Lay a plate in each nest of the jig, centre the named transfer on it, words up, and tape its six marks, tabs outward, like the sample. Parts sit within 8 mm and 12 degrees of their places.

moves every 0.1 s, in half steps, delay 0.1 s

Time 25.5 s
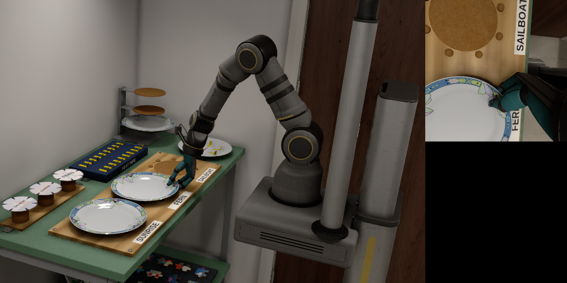C520 R482677642428561467555579526000t510536604i516545605m502545606e534566612

R500500500501500498500t501522489i500484492m502488493
Rt500508497i500494498m501496498
R500498500t500499500i500501500m501500500
R500496500500500500500t500499500i500501500m501501500
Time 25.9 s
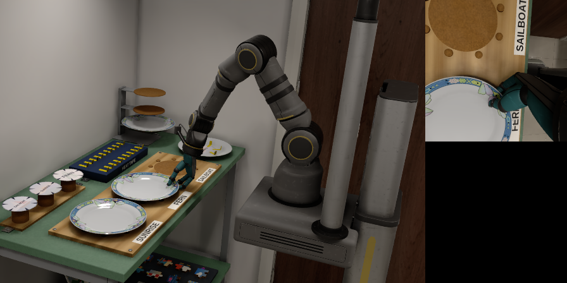C520 R482677642429562467556579526000t511535604i517546605m501546607e534566612

Rt500498500i500501500m500502500
R503494503t500498499i500502499m500503499
R512490507t500494500i500505500m500508500
R524482512t501488500i500512499m500512499
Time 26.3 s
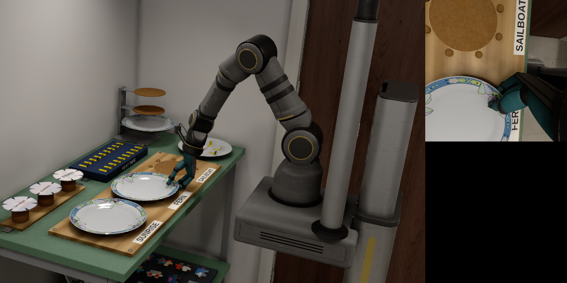C520 R482676642428562467556579526003t511533604i517549605m501548606e534566611

R536470516t501486501i501517499m502517499
R540454522500502500500i501513499m503515497
R536434535499506502500t501494500i501505500
R527422555500514506500i500498501m501500500
